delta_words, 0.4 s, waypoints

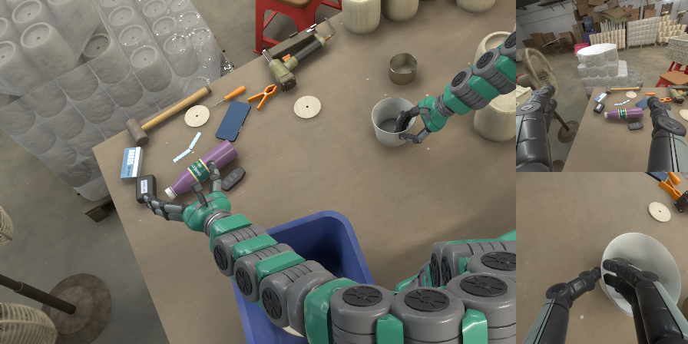R 161 1249 754, -64 77 4, -20 -21 96, 0, tips 0 -7 145, 12 9 146, -12 7 147. L -337 877 461, -62 29 73, 79 20 58, 126, tips 0 75 145, 12 -74 147, -12 -74 147. Camera 1332, -18 87 47, 98 20 0

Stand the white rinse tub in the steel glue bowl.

R up 51t500521488i500483492m500481491 L right 0
